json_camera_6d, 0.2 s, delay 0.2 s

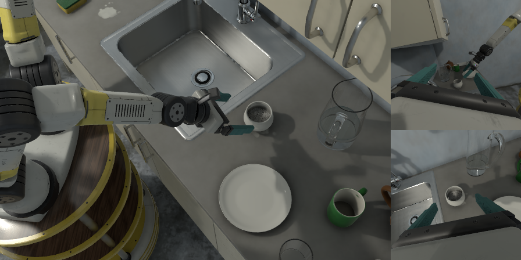R 115 -47 1158, 70 0 72, 48 74 -47, 110. L -78 -439 1154, 57 73 -38, -73 66 17, 110. Camera 2046, -9 -48 -87
{"right": {"position": [0.115, -0.047, 1.158], "rotation": [0.535, -0.669, -0.516, 0.479, 0.744, -0.467], "gripper": 0.110}, "left": {"position": [-0.078, -0.439, 1.154], "rotation": [-0.372, -0.181, -0.910, -0.733, 0.659, 0.168], "gripper": 0.110}}

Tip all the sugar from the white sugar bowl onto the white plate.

{"right": {"position": [0.134, -0.039, 1.195], "rotation": [0.592, -0.659, -0.463, 0.476, 0.750, -0.459], "gripper": 0.110}, "left": {"position": [-0.078, -0.439, 1.154], "rotation": [-0.374, -0.181, -0.910, -0.734, 0.658, 0.170], "gripper": 0.110}}
